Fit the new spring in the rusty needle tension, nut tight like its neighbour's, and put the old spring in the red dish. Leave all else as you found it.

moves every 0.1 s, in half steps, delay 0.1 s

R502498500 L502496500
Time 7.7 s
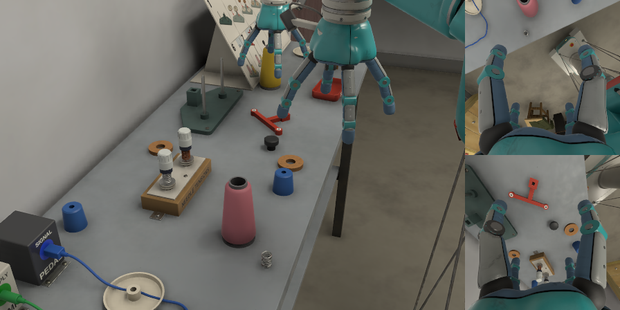C532 R520602516499600500503500400126t500427623i572500623m500572623r428500623e574560564 L533579408501600501497499600126t500573623i573500623m500427623r427500623e569538346

B505500504
B519500514
B533501527
R492502496 L492504496 B540501534
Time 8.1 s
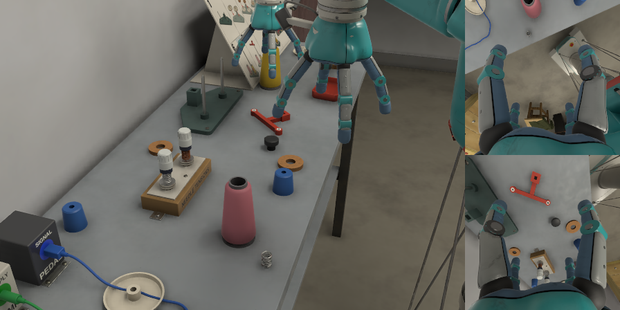C532 R511602511499600500506500400126t500427623i572500623m500572623r428500623e562560562 L527578404501600501494499600126t500573623i573500623m500427623r427500623e565538344

B537501532
R504494500 B526502518
R508492504
hold
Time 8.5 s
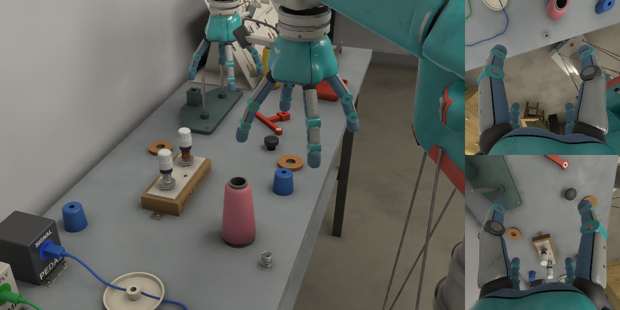C532 R494602502500600500513500401126t500427623i572500623m500572623r428500623e543560556 L518579396501600501487499599126t500573623i573500623m500427623r427500623e561538338

hold
hold
L496500498
R502498500
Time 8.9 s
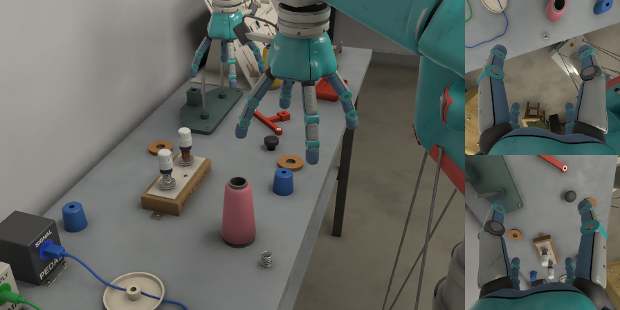C532 R495602503500600500513500401126t500427623i572500623m500572623r428500623e544560556 L518579397501600501488499599126t500573623i573500623m500427623r427500623e560538339

hold
hold
hold
hold
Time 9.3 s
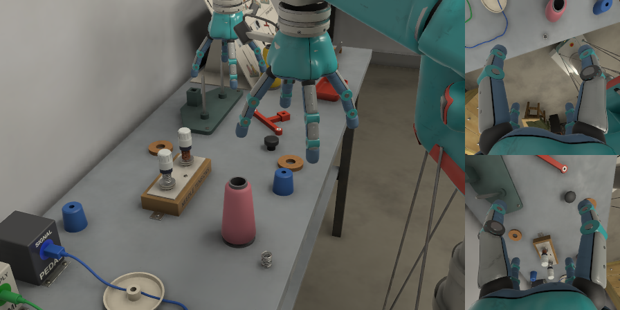C532 R495602503499600500513500401126t500427623i572500623m500572623r428500623e544560556 L519579397501600501488499599126t500573623i573500623m500427623r427500623e560538339

R492496486500516500500t500507500i494500500m500494500r506500500 L508496474 B500500500
R480496468500532500500t500512500i488500500m500488500r512500500 L513496448
R467496448502540500500t500511500i489500500m500489500r511500500 L515498424
R457496436502540500500t500509499i490500499m500490499r510500499 L517498412
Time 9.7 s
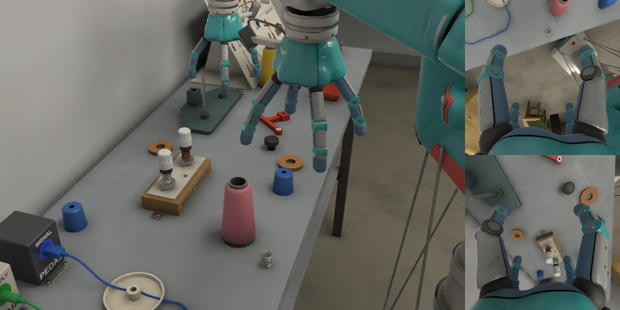C532 R491602497500600500494500400111t500438624i562500624m500562624r438500624e540560550 L521579387501600501488499599126t500573623i573500623m500427623r427500623e565539331

R451496429500540500500t500506500i490500500m500490500r510500500 L519498406
R449494425500540500500t500505500i489500500m500489500r511500500 L521498402
R451494427500540502500t500505500i488500500m500488500r512500500 L521498404
R453496431500538502500t500506500i489500500m500489500r511500500 L519496410e551506453
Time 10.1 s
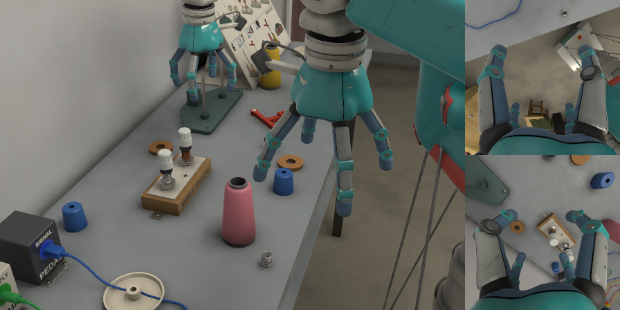C532 R480602481500600500464500407092t500445623i550500623m500550623r450500623e531561532 L524579367500600501488499599126t500573623i573500623m500427623r427500623e575542318

R461496444500538502500t500507500i489500500m500489500r511500500 L517496424
R472494458500536502500t500508500i488500500m500488500r512500500 L513496438
R486496478500524502500t500509500i488500500m500488500r512500500 L510498464
Rt500509500i488500500m500488500r512500500 L504498488
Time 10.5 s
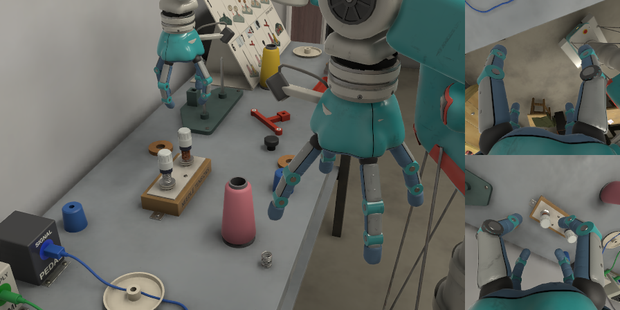C532 R474601471500600500443500418069t500455623i537500624m500537624r463500624e528561518 L526579353500600501488499599126t500573623i573500623m500427623r427500623e583543311

Rt500511500i494500500m500494500r506500500
R502496502t500512500i494500500m500494500r506500500
Rt500512500i496500500m500496500r504500500
Rt500504499i492500498m500492498r508500498
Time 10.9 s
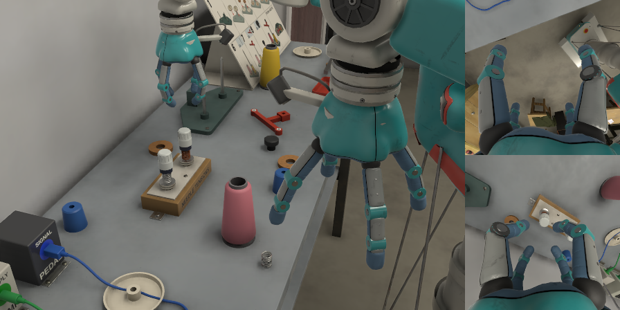C532 R474601472500600500443500418047t500468623i529500624m500529624r471500624e528561518 L526579353501600501488499599126t500573623i573500623m500427623r427500623e583543311

R502494500t500514495i476500490m500476490r524500490 L502494502
R502492500t500504499i495500499m500495499r505500499 L504494502
Rt500512496i488500495m500488495r512500495
Rt500496502i512500504m500512504r488500504
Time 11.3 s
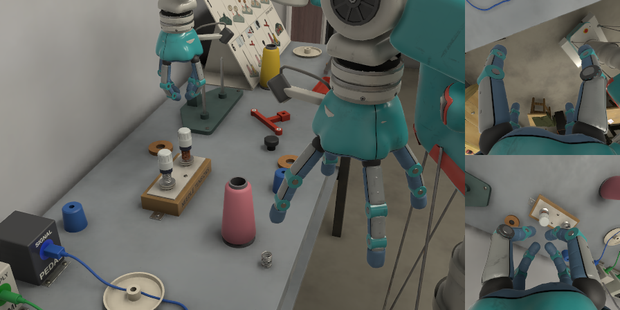C532 R474601472500600500443500418025t500478621i516500620m500516620r484500620e528560518 L526579353501600501488499599126t500573623i573500623m500427623r427500623e583543312

Rt500496502
Rt500494503
R502498500500520500500e502492500
R502498500500562500500i502500501m500502501r498500501
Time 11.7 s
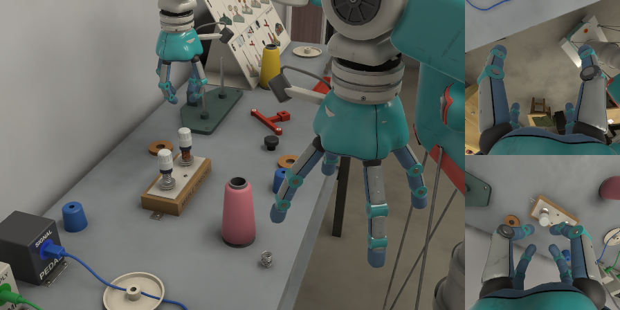C532 R474601471500600500439500421039t500474623i525500622m500525623r475500622e528560518 L526579353501600501488499599126t500573623i573500623m500427623r427500623e583543312

R502498502500596500500 L502496500
R502500502500610500500
R502500500500610500500
R502498500500610500500e502494502
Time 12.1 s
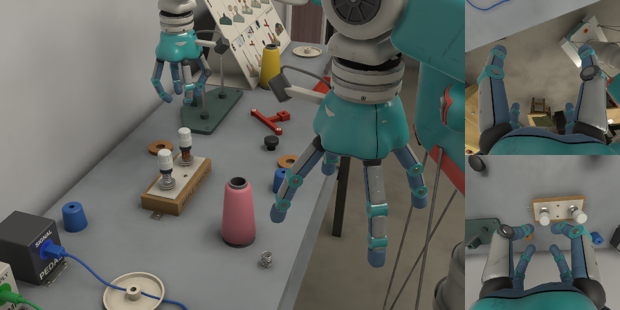C532 R474601472500600500401500484040t500473623i526500623m500526623r474500623e528560518 L526578353501600501488499599126t500573623i573500623m500427623r427500623e583543312

R504498500500610500500
R504498500502612502500
R502502500502612500500
R500500500500610500500e502494500
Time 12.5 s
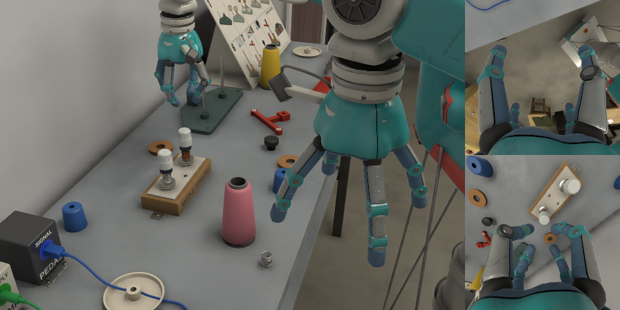C532 R474602472500600500421500561040t500473623i526500623m500526623r474500623e528559518 L526579353501600501488499599126t500573623i573500623m500427623r427500623e583543311

R502498500500610502500
R502496502502610502500
R502506500500598500500
R502522496500570500500
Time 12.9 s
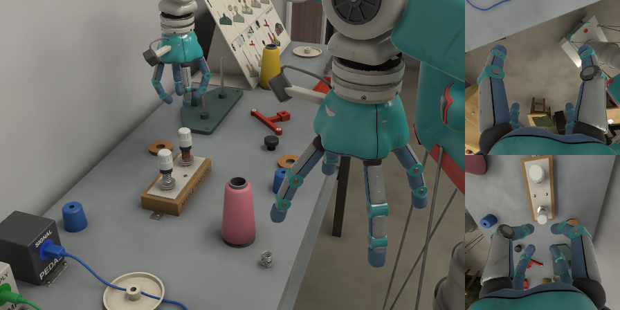C532 R474602472500600500486500599040t500473623i526500623m500526623r474500623e529558519 L527578353500600501488499599126t500573623i573500623m500427623r427500623e583543311

R504534494500550500500
R504534496500540500500
R502526500500532500500
R502512500
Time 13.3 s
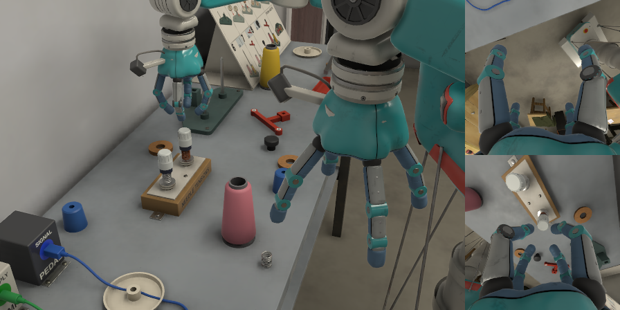C532 R474610471500600500518500598040t500473623i526500623m500526623r474500623e528562519 L526578353501600501488499599126t500573623i573500623m500427623r427500623e583543311

R502500500500504500500
hold
hold
R500516500500512500500e500504500
R496536498500524502500e498510498
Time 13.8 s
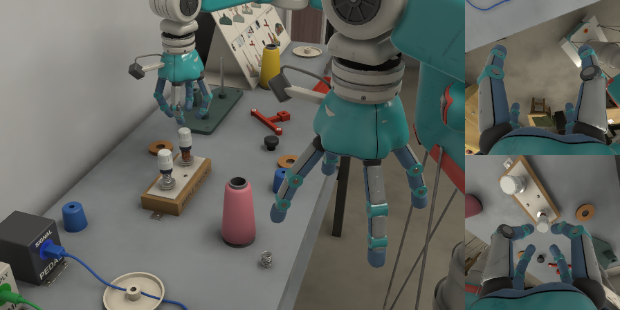C532 R474611471500600500521500598040t500473623i526500623m500526623r474500623e528562519 L526578353501600501488499599126t500573623i573500623m500427623r427500623e583543311

R498544498500530502500
R500538500500530500500
R502530502500530500500
R502520500500528500500
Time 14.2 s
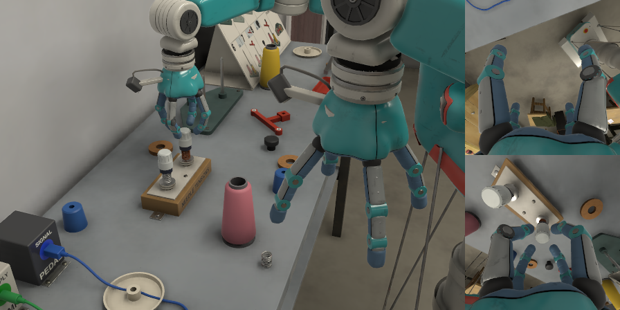C532 R473620471500600500541500591040t500473623i526500623m500526623r474500623e527566519 L526578353501600501488499599126t500573623i573500623m500427623r427500623e583543312

R502510500500518500500
hold
hold
hold
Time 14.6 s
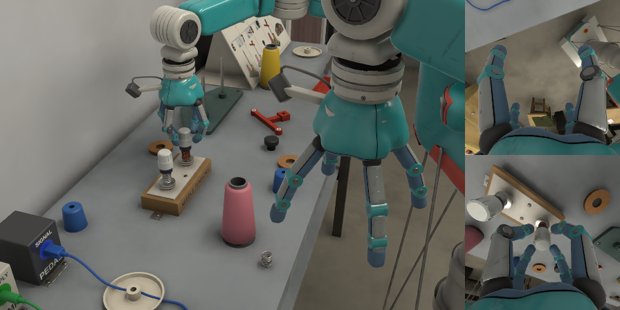C532 R473622471500600500551500586040t500473623i526500623m500526623r474500623e527567519 L526578353500600501488499599126t500573623i573500623m500427623r427500623e583543312

R502496500500498500500t500505500i495500500m500495500r505500500
hold
R502496500500498500500t500505500i495500500m500495500r505500500
R502496500500496500500t500505500i495500500m500495500r505500500
Rt500505500i495500500m500495500r505500500
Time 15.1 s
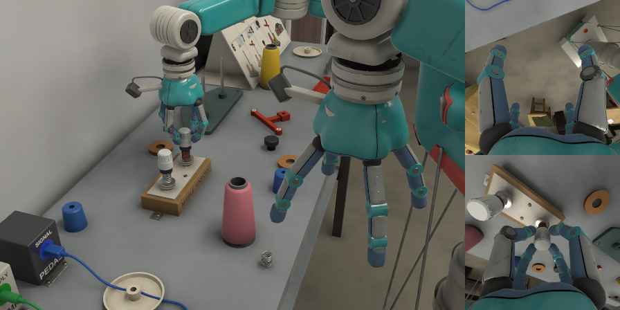C532 R473622471500600500550500587030t500479623i522500623m500522623r478500623e527567519 L526578353501600501488499599126t500573623i573500623m500427623r427500623e583543312

R502498500500496500500t500505500i495500500m500495500r505500500
R502498500500496500500t500501500i494500500m500494500r506500500
R502498500500488500500t500505498i493500497m500493497r507500497
R502498500500450500500t500514493i480500489m500480489r519500489
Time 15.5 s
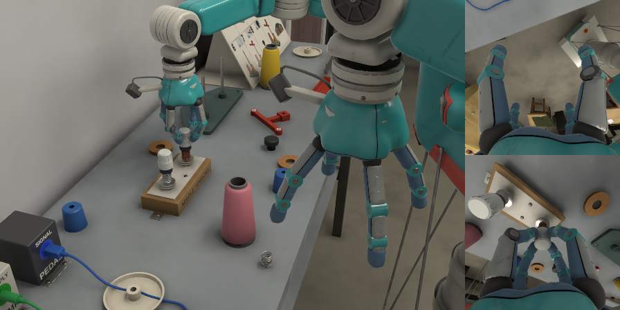C532 R473622470500600500547500588023t500481624i518500624m500518624r482500624e527567519 L526578353500600501488499599126t500573623i573500623m500427623r427500623e583543312

R502498500500410500500t500522487i470500479m500470479r530500479
R502496500498392500500t500524484i467500476m500468476r532500476
R502496500498386500500t500523485i468500477e500502502
R502494500498386500500r531500477
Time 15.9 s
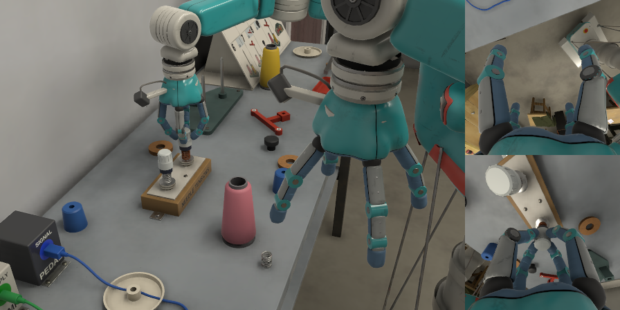C532 R473622470500600500485500599020t500484623i517500623m500516623r484500623e527568519 L526579353501600501488499599126t500573623i573500623m500427623r427500623e583543312

R502494500500386500500
R502494500500386500500r531500478
R502494500498388500500e500496500
R502494500498388500500
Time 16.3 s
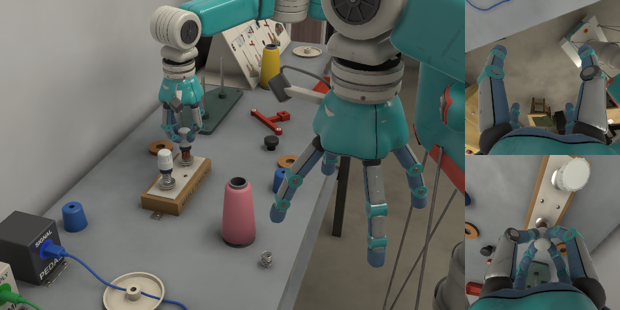C532 R473622470500600500416500555020t500484623i517500623m500516623r484500623e527568520 L526579353501600501488499599126t500573623i573500623m500427623r427500623e583543312

R502494500500386500500
R502494500500386500500
R502492500498388500500
R502492500498386500500e498498498
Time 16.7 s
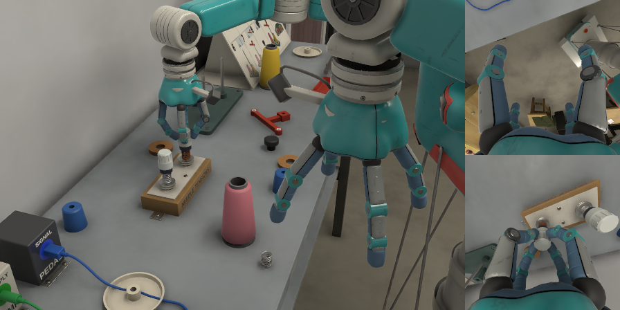C532 R473622470500600500403500475020t500484623i517500623m500516623r484500623e527570520 L526579353501600501488499599126t500573623i573500623m500427623r427500623e583543311

R502492500500386500500e500496498
R502492500500386500500e500500498
R502492500500386500500e500504500
R502492500500388500500
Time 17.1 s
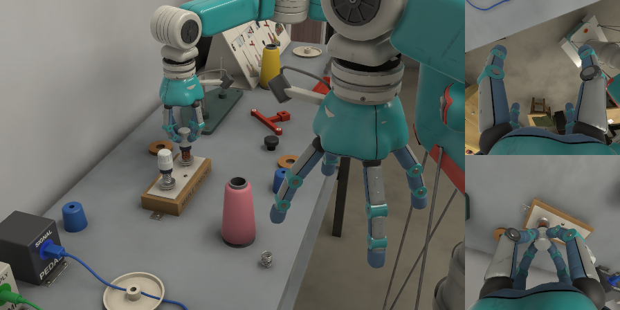C532 R473622470500600500453500412020t500484623i517500623m500516623r484500622e527570520 L526579353501600501488499599126t500573623i573500623m500427623r427500623e583543312

R502492500500388500500
R502492500498388500500e500496500
R502492500498388500500
R502490500500386500500
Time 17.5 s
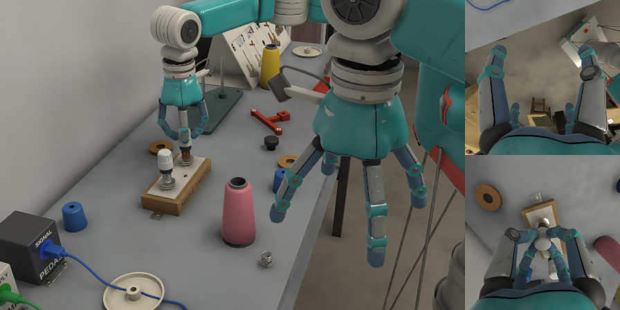C532 R473622470500600500533500406020t500484623i517500623m500516623r484500623e527570520 L526578353500600501488499599126t500573623i573500623m500427623r427500623e583543312

R502490500500386500500
R502490500500386500500
R502490500500386500500e502496500
R502490500498388500500e502494502
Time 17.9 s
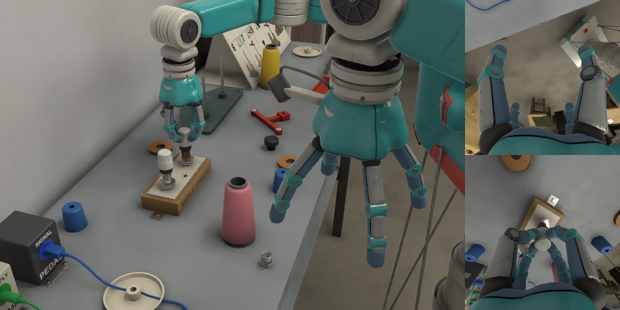C532 R473622470500600500592500462020t500484623i517500623m500516623r484500623e527571520 L526579353501600501488499599126t500573623i573500623m500427623r427500623e583543311

R502490500498388500500e500496500
R502490500500386500500e502496500
R502490500500394500500
R502490500500432500500
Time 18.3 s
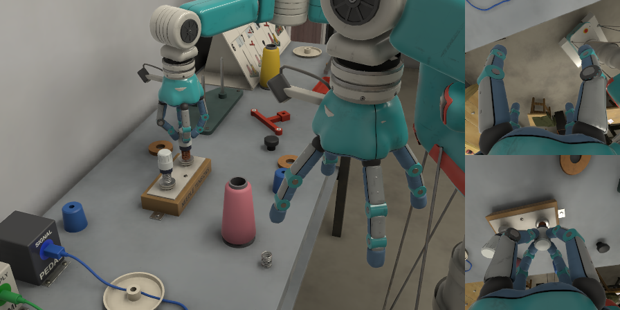C532 R473622470500600500591500541020t500484623i517500623m500517623r484500623e527571520 L526579353501600501488499599126t500573623i573500623m500427623r427500623e583543311

hold
hold
hold
Rt500512494i482500491m500482491r517500491
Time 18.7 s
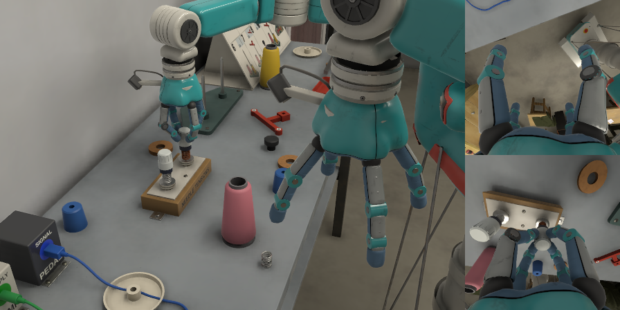C532 R473622470500600500581500559020t500484623i517500623m500516623r484500623e527571520 L526579353501600501488499599126t500573623i573500623m500427623r427500623e583543311

R502490500500510500500t500501500i499500500m500499500r501500500
R502490500500550502500t500498500i501500500m500501500r499500500
R502492500500590502500t500498499i502500499m500502499r498500499
R502494500500608500500t500497499i503500499m500503499r497500499
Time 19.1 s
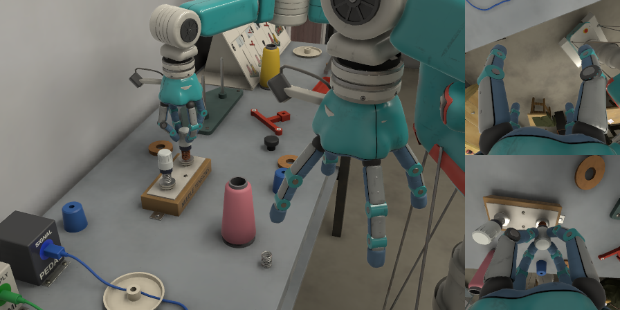C532 R473621470499600500593501537024t500482623i519500624m500519624r481500623e527571520 L526578353501600501488499599126t500573623i573500623m500427623r427500623e583543311

R502500500500614498500t500494500i506500499m500506499r494500499e502496500
R502502500502614500500i506500500r494500500
R502498502502614500500m500504500
R504498502502614500500r498500501
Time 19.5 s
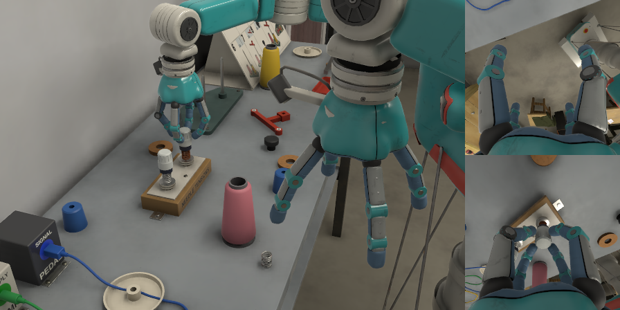C532 R473621470500600500590500457035t500476623i524500623m500524623r476500622e527570520 L526579353501600501488499599126t500573623i573500623m500427623r427500623e583543311

R502498502500614500500
R502498500500614500500t500499500e500498500
R502498500500614500500
R502498500502614500500
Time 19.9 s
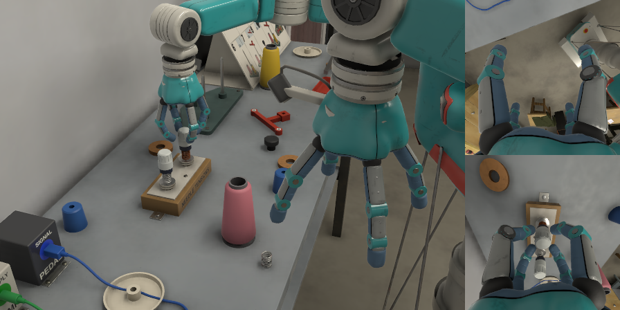C532 R473621470500600500529500404036t500475623i525500623m500525623r475500623e527570520 L526578353501600501488499599126t500573623i573500623m500427623r427500623e583543311

R502498500502614500500e502496500
R502498500500614500500
R502496500500614502500
R502496500500614500500e500492498
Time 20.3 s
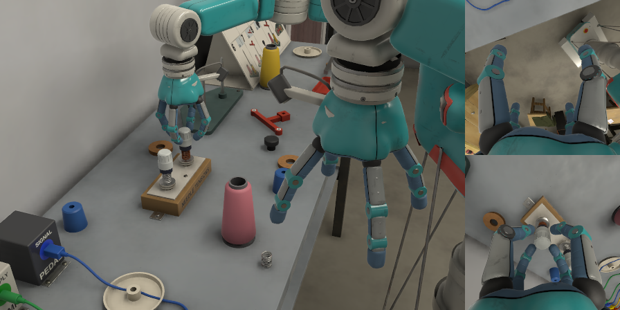C532 R473621470500600500448500415037t500475623i525500623m500525623r475500623e527570520 L526579353501600501488499599126t500573623i573500623m500427623r427500623e583544312

R502498500500614500500
R502496500502614500500
R502500500502612500500
R500496500500614502500
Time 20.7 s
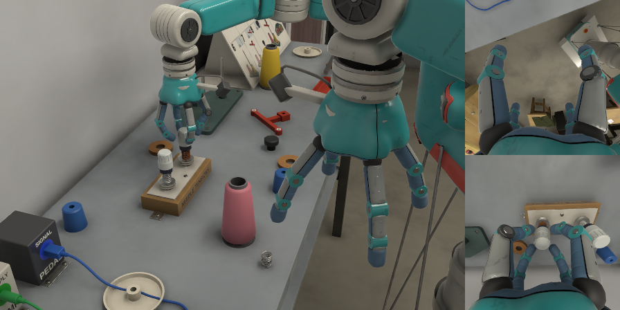C532 R473622470500600500402501481037t500475623i525500623m500525623r475500623e527569519 L526579353501600501488499599126t500573623i573500623m500427623r427500623e583543311

R502496500500614502500e500494502
R502496502500614500500
R502498500500614500500
R502498500500614500500
